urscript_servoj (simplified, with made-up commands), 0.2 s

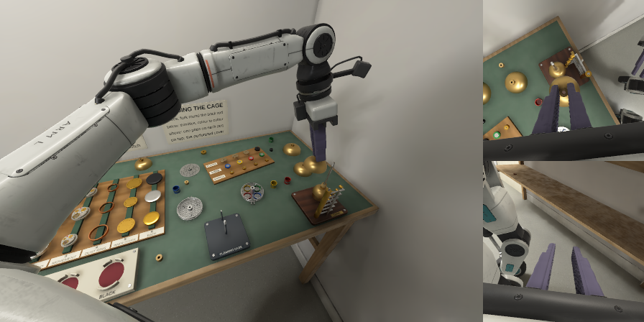R joints -12 59 -43 95 -44 41 -124, 244 -161 702, 13 88 -46, 99 -14 0, 30. L joints 102 9 -88 60 105 -82 161, 573 -33 1078, 9 -31 -95, -95 -32 1, 15. Torso joints 382. Base. Camera 150 30 1361, 72 28 -64, 36 -93 0
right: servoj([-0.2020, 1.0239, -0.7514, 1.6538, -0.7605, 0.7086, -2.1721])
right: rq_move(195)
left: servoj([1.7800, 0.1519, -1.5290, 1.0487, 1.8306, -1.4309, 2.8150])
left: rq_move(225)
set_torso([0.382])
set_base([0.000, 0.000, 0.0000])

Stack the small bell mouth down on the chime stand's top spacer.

left: servoj([1.7891, 0.0860, -1.5371, 0.9596, 1.8043, -1.4120, 2.8854])
left: rq_move(255)
